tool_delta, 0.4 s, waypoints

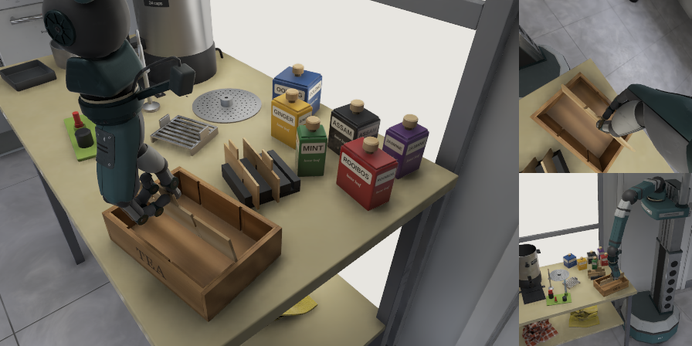R -118 358 412, 42 79 45, -48 61 -63, 0, tips 16 45 123, 18 56 109, 6 44 74. Camera 473, 0 62 79, 100 1 0

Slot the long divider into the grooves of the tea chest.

R499502509500501501500t503516493i501495499m500500500
